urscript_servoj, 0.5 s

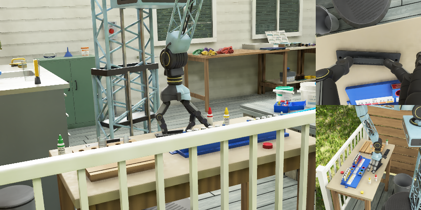R joints 17 81 -5 125 -12 -26 -65, 375 -132 30, 0 1 -100, 53 85 1, 76, tips 0 -50 176, 30 118 163, 0 49 178, -30 118 162. Torso joints 881. Camera 1372 -1140 432, -72 66 -21, 68 73 -5
servoj([0.2922, 1.4063, -0.0842, 2.1811, -0.2069, -0.4525, -1.1333])
rq_move(128)
set_thumb([0.000, -0.050, 0.176])
set_index([0.030, 0.118, 0.163])
set_middle([0.000, 0.049, 0.178])
set_ring([-0.030, 0.118, 0.162])
set_torso([0.881])

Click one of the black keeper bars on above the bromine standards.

servoj([0.2029, 1.2563, -0.0395, 2.1813, -0.1723, -0.3009, -1.1214])
rq_move(153)
set_thumb([0.000, -0.042, 0.175])
set_index([0.030, 0.104, 0.172])
set_middle([0.000, 0.040, 0.177])
set_ring([-0.030, 0.104, 0.172])
set_torso([0.879])
